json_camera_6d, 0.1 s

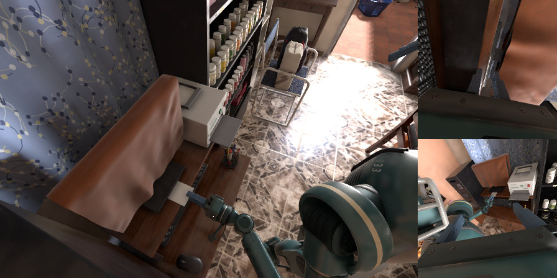R 500 -179 484, -89 42 16, -17 -66 74, 110. L -67 209 729, -88 -38 28, -1 -59 -81, 24. Camera 719, 0 -58 -81
{"right": {"position": [0.500, -0.179, 0.484], "rotation": [-0.413, -0.630, -0.658, -0.173, -0.655, 0.735], "gripper": 0.110}, "left": {"position": [-0.067, 0.209, 0.729], "rotation": [-0.474, 0.713, -0.517, -0.007, -0.590, -0.807], "gripper": 0.024}}

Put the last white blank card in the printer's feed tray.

{"right": {"position": [0.500, -0.179, 0.484], "rotation": [-0.413, -0.630, -0.658, -0.173, -0.655, 0.736], "gripper": 0.110}, "left": {"position": [-0.072, 0.207, 0.731], "rotation": [-0.473, 0.713, -0.517, -0.007, -0.590, -0.807], "gripper": 0.024}}
